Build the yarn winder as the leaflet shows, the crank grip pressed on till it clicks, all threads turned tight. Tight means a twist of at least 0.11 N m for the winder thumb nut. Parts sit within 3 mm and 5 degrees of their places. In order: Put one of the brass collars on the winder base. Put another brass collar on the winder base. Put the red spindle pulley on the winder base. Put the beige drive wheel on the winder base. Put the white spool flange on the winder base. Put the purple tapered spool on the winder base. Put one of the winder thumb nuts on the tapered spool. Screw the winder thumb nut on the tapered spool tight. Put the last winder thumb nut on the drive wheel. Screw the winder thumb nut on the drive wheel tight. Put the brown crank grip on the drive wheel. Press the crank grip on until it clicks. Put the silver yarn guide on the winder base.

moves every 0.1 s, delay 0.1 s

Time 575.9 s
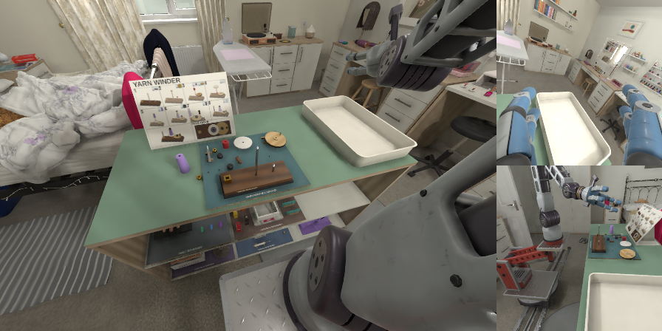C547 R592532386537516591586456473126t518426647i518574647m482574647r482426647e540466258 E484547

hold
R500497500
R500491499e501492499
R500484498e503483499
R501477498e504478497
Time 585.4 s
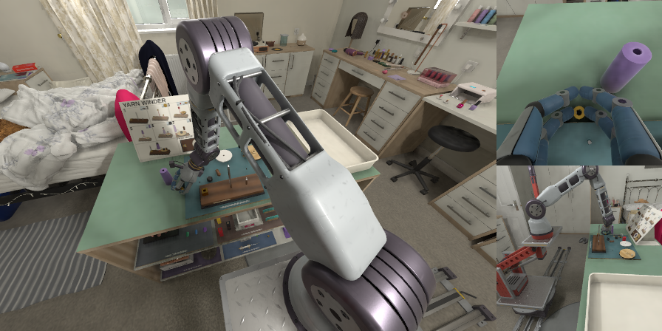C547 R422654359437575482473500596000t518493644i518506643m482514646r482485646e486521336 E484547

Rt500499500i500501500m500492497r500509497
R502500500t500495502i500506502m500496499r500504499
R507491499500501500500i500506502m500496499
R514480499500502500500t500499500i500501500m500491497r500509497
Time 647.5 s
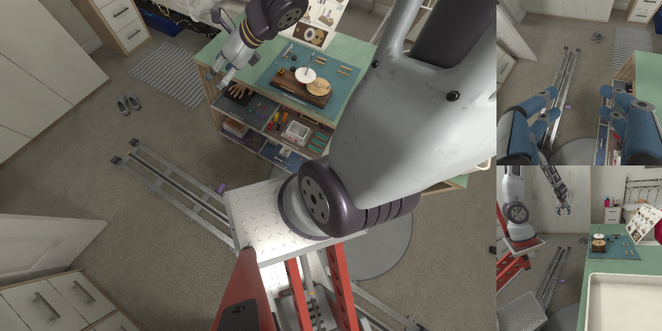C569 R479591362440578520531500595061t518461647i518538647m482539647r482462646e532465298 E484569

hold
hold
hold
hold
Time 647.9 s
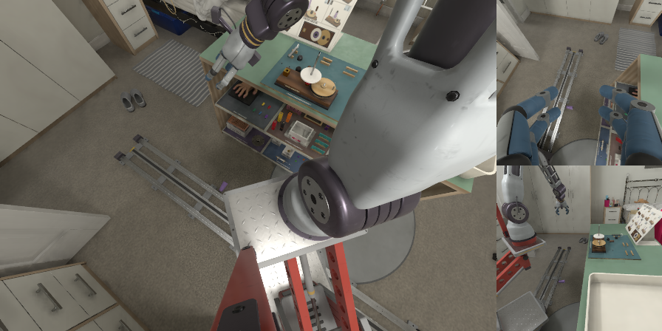C569 R479591362440578520531500595061t518461647i518538647m482539647r482462646e532465298 E484569

hold
R500502500
R500505501e500505501
R500509501e500509501
R500513501e500512501
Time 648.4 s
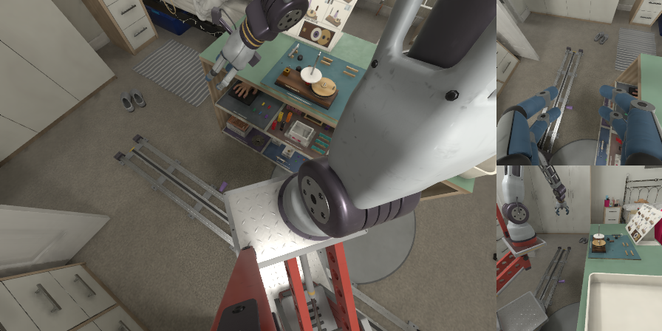C569 R479592362440578520531500595061t518461647i518539647m482539647r482462646e532465298 E484569

R500516500e499515502
R499520501e499518503
R499522501e499520504
R500525500e498521506
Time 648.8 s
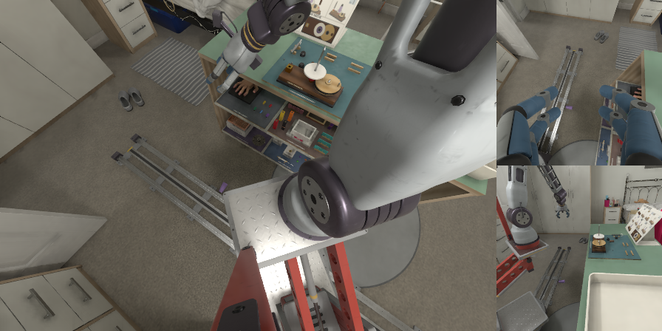C569 R480592359440578520531500595061t518461647i518538647m482539647r482462646e533463296 E484569

R500526500e498521507
R500524500e498520505
R500522499e499519503
R500520499e500519502
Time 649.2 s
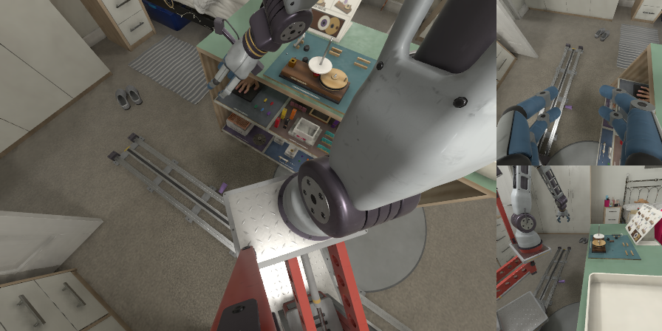C569 R481593355440578520531500595061t518461647i518538647m482539647r482462646e533464295 E484569

R500520500e500519502
R500521500e499519502
R501520500e500519501
R500521500e500520502
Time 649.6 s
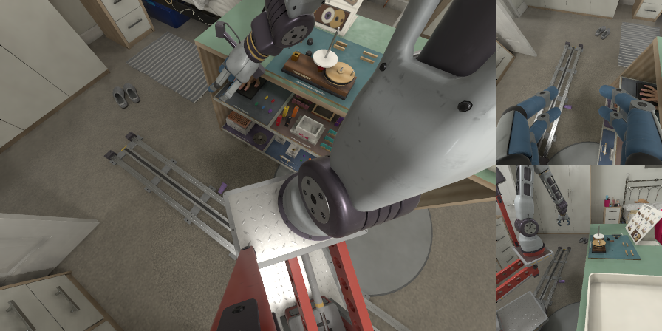C569 R482593353440578520531500595061t518461647i518538647m482539647r482462646e533463294 E484569

R500520500e500520501
R500522500e499520502
R500521500e500520501
R500520500e500520500
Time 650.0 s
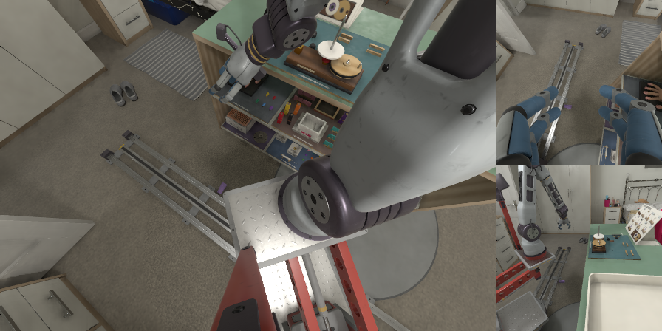C569 R482594351440578520531500595061t518461647i518539647m482539647r482462646e534463293 E484569

R500519501e500520500
R500521502e499521503
R499521502e499521503
R499520501e500520501
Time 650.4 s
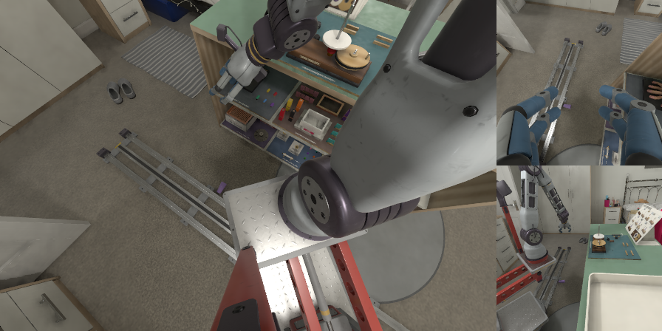C569 R482593350440578519531500595061t518461647i518538647m482539647r482462646e534463292 E484569

R500519501e500520500
R500521501e500520502
R500521501e500520501
R500520500e500521499
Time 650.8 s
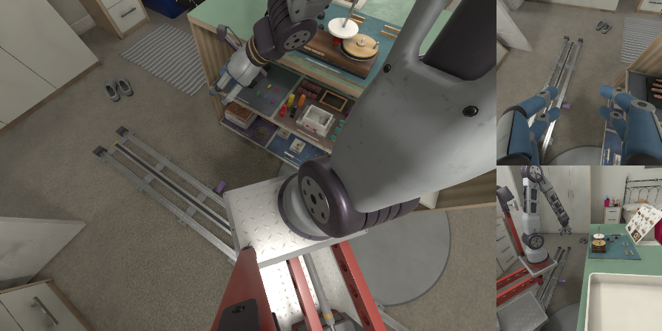C569 R482594350440578519531500595061t518461647i518538647m482539647r482462646e534463292 E484569

R500520500e500521499
R500521499e500521500
R500522499e500521500
R500521499e500521499
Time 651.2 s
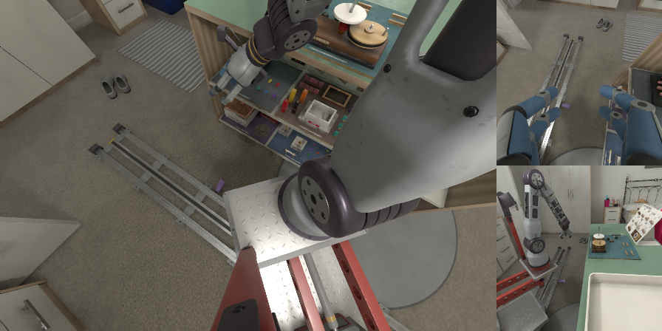C569 R482594350440578520531500595061t518461647i518538647m482539647r482462646e534463292 E484569

R501520499e501521498
R501520498e501521497
R501521497e501521497
R501521497e501521496
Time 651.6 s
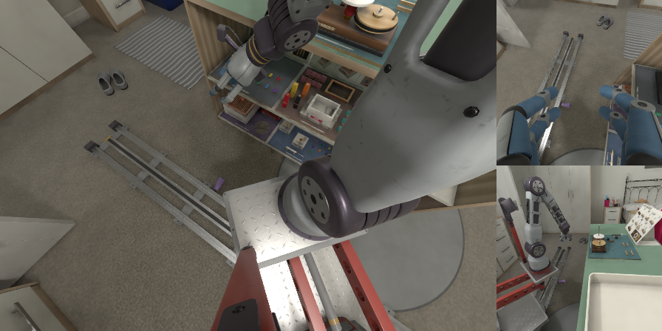C569 R483593350440578520531500595061t518461647i518538647m482539647r482462646e534463292 E484569

R501521497e501521497
R500520498e501521497
R500520500e500521498
R500519500e501521497
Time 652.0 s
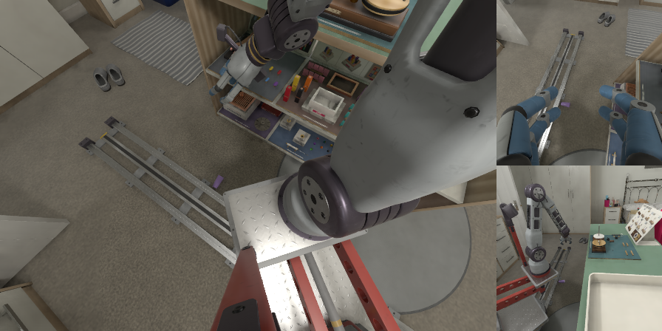C569 R482593351440578520531500595061t518461647i518538647m482539647r482462646e534462292 E484569

R500516500e502520493
R500512500e502517492
R500509501e501511496
R500505501e500506500
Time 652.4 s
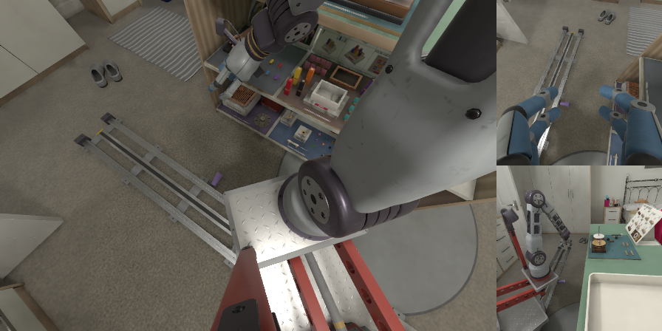C569 R482591352440578520531500595061t518461647i518538647m482539647r482462646e534462292 E484569

hold
hold
R494520496502495497500
R487539491503490494500
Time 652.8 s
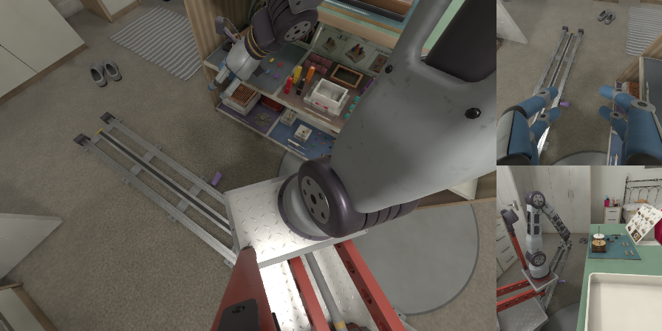C569 R481594352441578519529498596061t518461647i518539647m482539647r482462646e533464294 E484569

R484548489504487493500
R484549488504487492500
R484551488504487492500
R483551488505486492500
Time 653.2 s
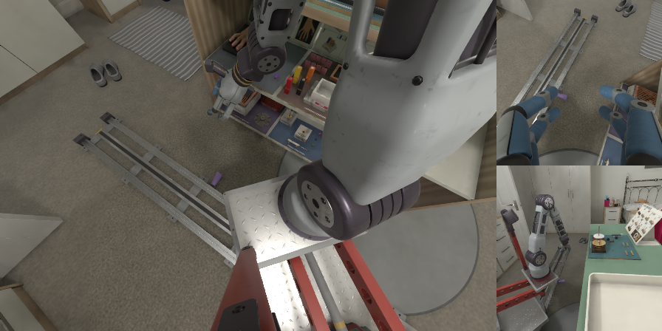C569 R474616347447584512509491599061t518461647i518539647m482539647r482462646e520473313 E484569

R483551488505486492500
R484551488504486492500
R484550489504486493500
R484550489505486493500
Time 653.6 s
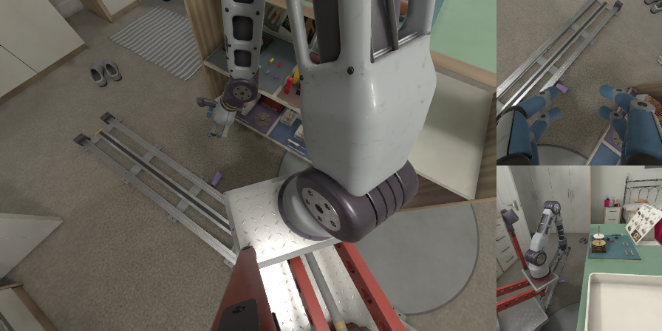C569 R468635342454589508489486598061t518461647i518539647m482539647r482461646e506484324 E484569

R485551488505487492500
R486551488504487492500
R486551489504486492500
R486552490505486492500
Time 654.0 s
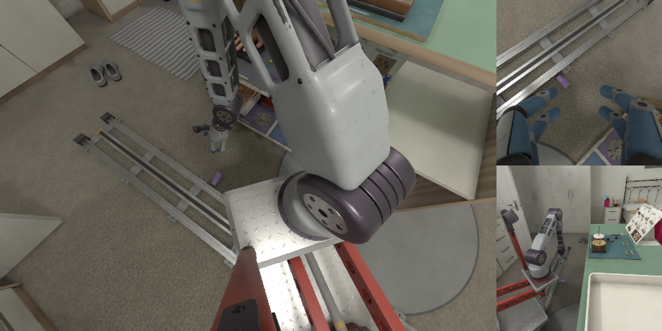C569 R462657337463593505468482593061t518461647i518539647m482539647r482461646e488502333 E484569

R487552490505487492500
R489552489504487493500
R489552489504486493500
R490552490505486492500
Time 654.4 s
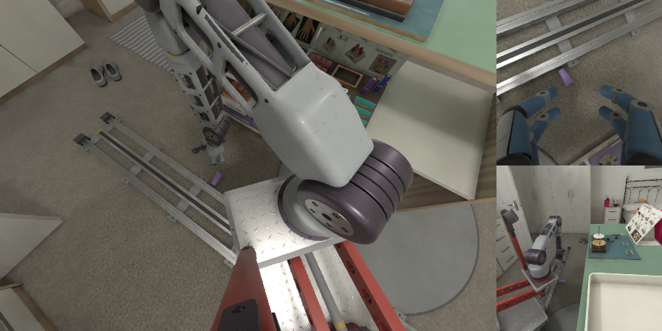C569 R457680333473596505447481583061t518461647i518539647m482539647r482461646e471523334 E484569

R490552491505487492500
R491553490504487492500
R491553490504487493500
R492553491505487493500
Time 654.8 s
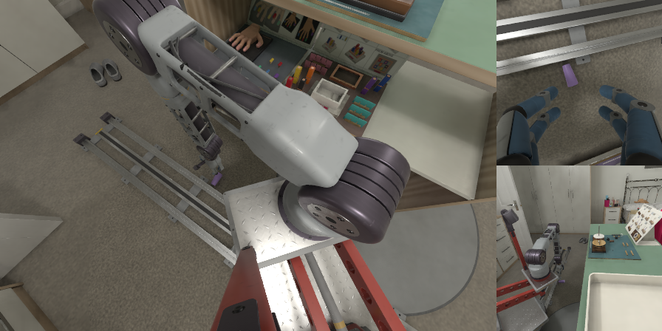C569 R453706328485599507428484567061t518461647i518539647m482539647r482461646e456550328 E484569

R492552491505487493500
R493550491504487493500
R494542492503489494500
R495532494503492495500
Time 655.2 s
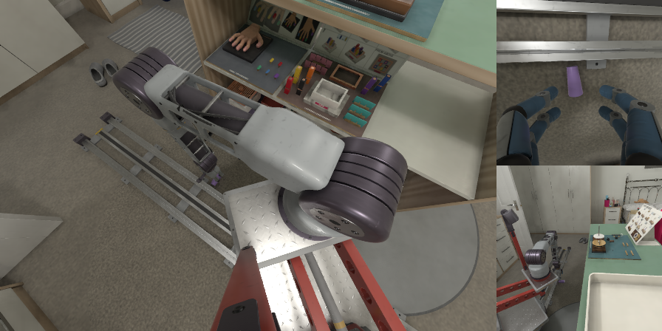C569 R450727325493599511415489552061t518461647i518539647m482539647r482461646e450571321 E484569

R497517497
R499505499501498499500
hold
hold
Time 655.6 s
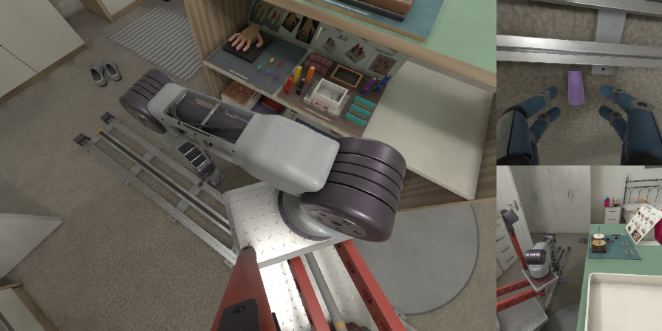C569 R449732324495599512413490548061t518461647i518539647m482539647r482461646e449575318 E484569

R500500500
hold
hold
R501500500
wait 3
R500512501t500504500i500496500m500496500r500503500
R500525501i500494499m500494499r500506499
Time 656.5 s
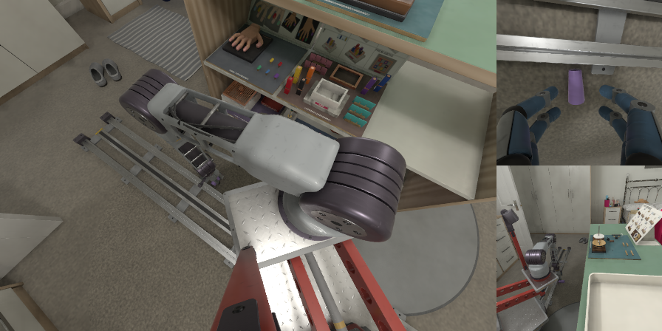C569 R450732324495599512413490548061t518461647i518539647m482539647r482461646e449575318 E484569

R501530501t500513498i500481497m500481497r500519497
R500527501500499501500t500501500i500499500m500499500r500501500
R500523501
R500519500
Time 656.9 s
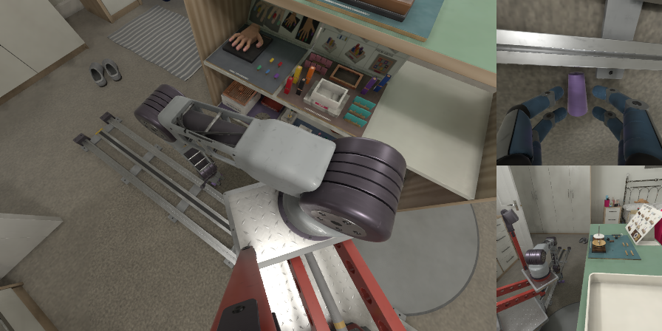C569 R450743324495599512413490547041t518470646i518527645m482527645r482473645e450586318 E484569

R500517500
R500516500
R500514500
R499511500
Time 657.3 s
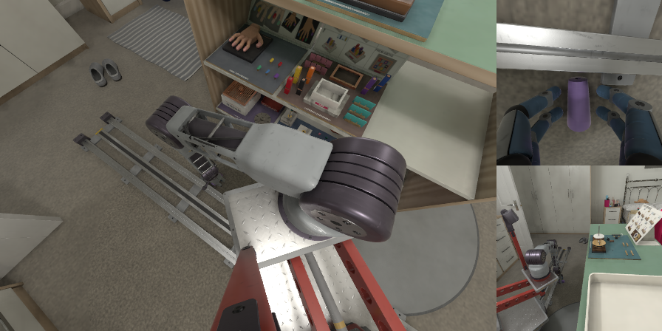C569 R450751324495599512412490547053t518465647i518534646m482535647r482465646e452594318 E484569

R500506500
hold
hold
hold
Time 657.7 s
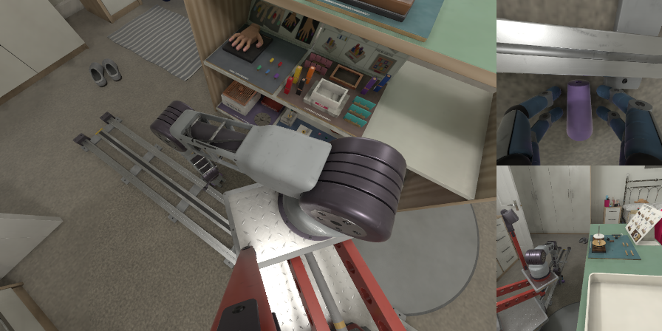C569 R450754325494599512412489547053t518465647i518534646m482535647r482465646e453597317 E484569

Rt500502500i500490501m500489500r500510501
Rt500517500
Ri500490500m500489500r500510500
Ri500490500m500492500r500509500
Rt500506500m500491500r500511499
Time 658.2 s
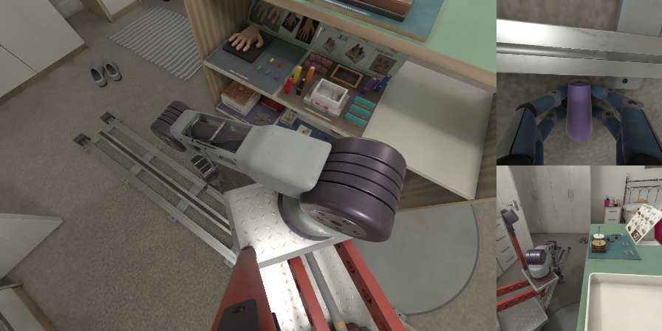C569 R450754325494599512412489547030t518479647i518525647m482526647r482474647e453597317 E484569

Ri500489498m500488498r500512498
Ri500489498m500486497r500514497
Rm500484496r500515496
Rm500484495r500516495
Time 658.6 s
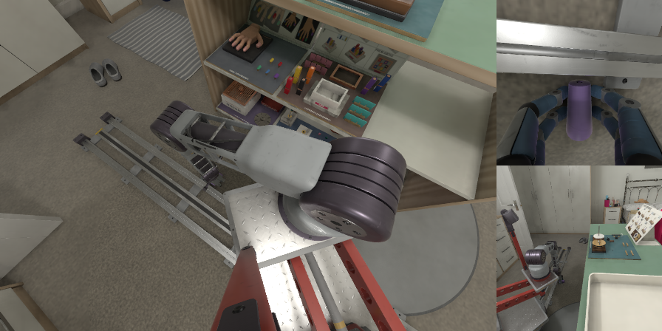C569 R450754325494599512412489547027t518479648i518523648m482525648r482475648e453597317 E484569

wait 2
R501488501
R501475502500501500500
R501465504499504503500
R503460505497507505500
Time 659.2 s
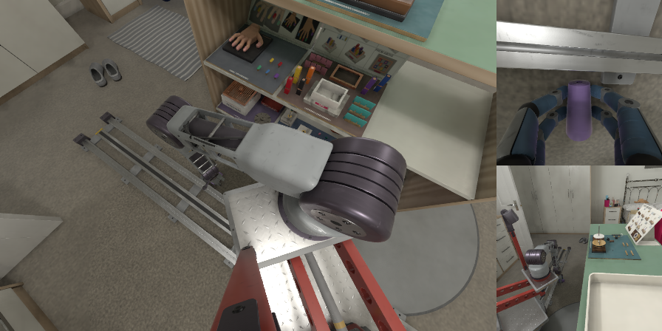C569 R450749325494599512413489547027t518479648i518522648m482524648r482475648e452592318 E484569

R504453506496510507500
R505448507496511507500
R506446508497510507500
R505446508497509507500
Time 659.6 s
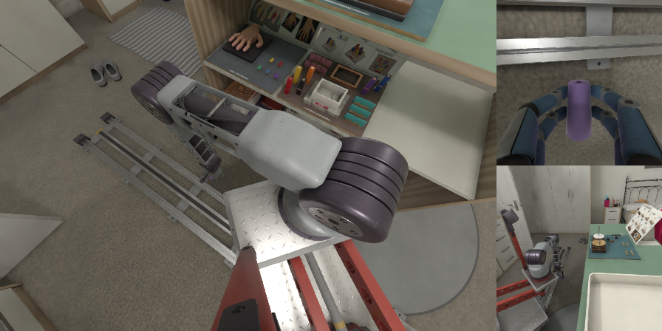C569 R452726328485599509422483561027t518479648i518522648m482524648r482475648e454567328 E484569

R505447507496510507500
R506447508496511507500
R506446508496511508500
R506446508496512509500
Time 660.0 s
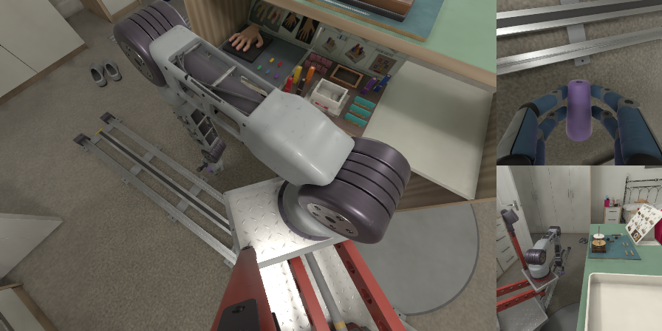C569 R454705330477597507433479571027t518479648i518522648m482524648r482475648e459550333 E484569

R506447509496512509500
R506447509496512509500
R506447509495512509500
R507447510495512509500
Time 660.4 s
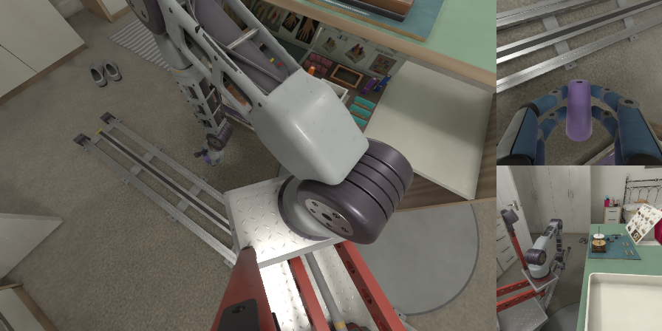C569 R456682334465594507450476583027t518479648i518522648m482524648r482475648e470529337 E484569

R507447510496512509500
R507447510496513509500
R507448511496513509500
R508448512495513509500
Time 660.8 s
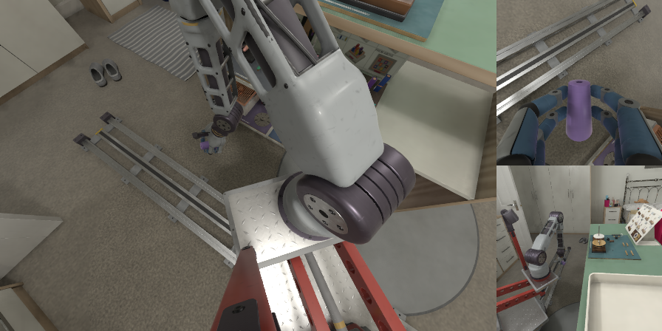C569 R458658338454589509471476592027t518479648i518522648m482524648r482475648e484508336 E484569

R508448512495512509500
R508448512496512510500
R508448512496513510500
R508448512496513509500
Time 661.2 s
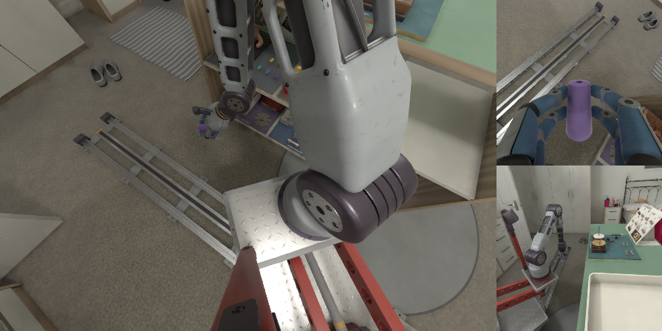C569 R462633344443581513495480598027t518479648i518522648m482524648r482475648e505485326 E484569

R508448512496513509500
R508448512495513510500
R508447512495513510500
R508447512496513509500
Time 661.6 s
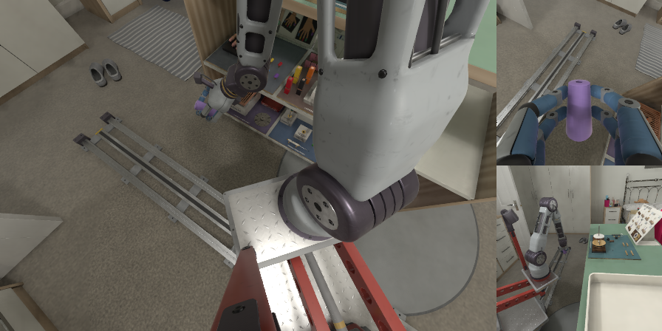C569 R465613349437575519514487598027t518479648i518522648m482524648r482475648e516474315 E484569

R508448512496512509500
R507451511496512509500
R506459510497510508500
R505469508497508506500
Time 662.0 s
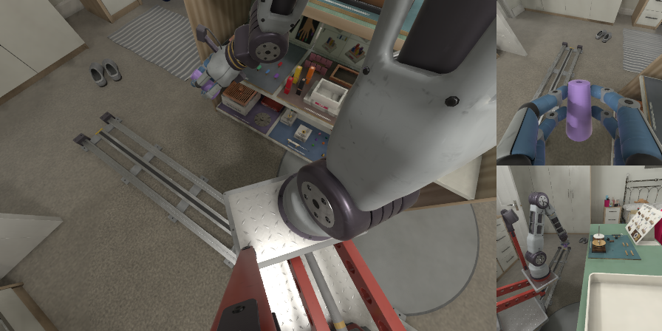C569 R468590354431567527533496594027t518479648i518522648m482524648r482475648e529464296 E484569

R503483504
R501494501
hold
hold
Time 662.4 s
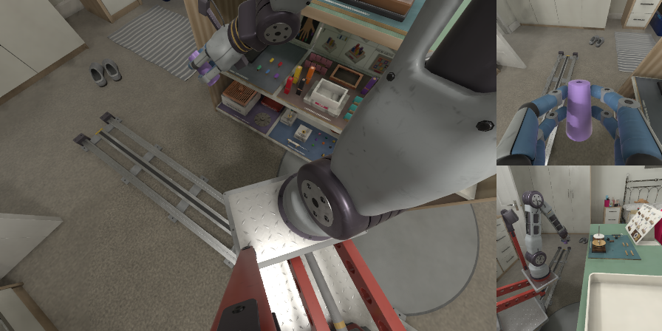C569 R469581356430565531540500592027t518479648i518522648m482524648r482475648e533462288 E484569

R499497501
R499491501e499491501
R500484501e499482503
R500481500e499478504
R500483499e499481502
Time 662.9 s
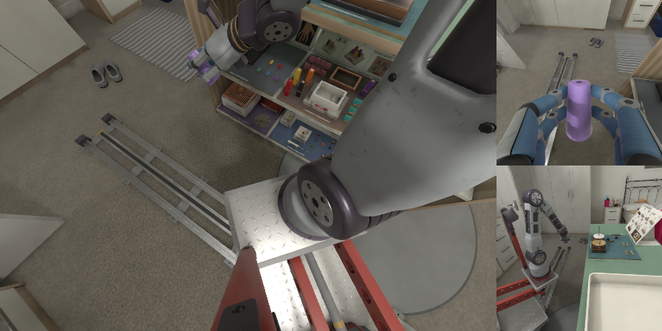C569 R469581356430564531540500592027t518479648i518522648m482524648r482475648e533461288 E484569

R500490499e500488501
hold
hold
hold
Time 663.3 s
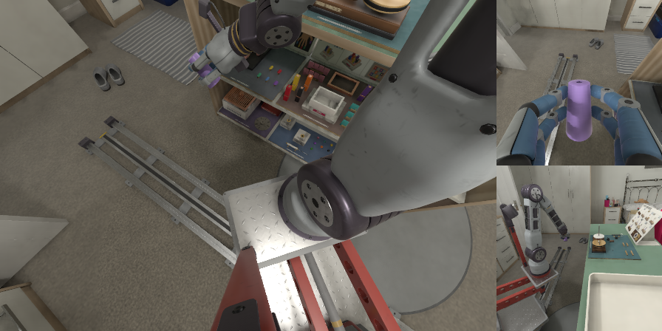C569 R470582355430565531540500592027t518479648i518522648m482524648r482475648e533462288 E484569

hold
R495502504502499506500
R489504509504498512500
R487506512506497514500
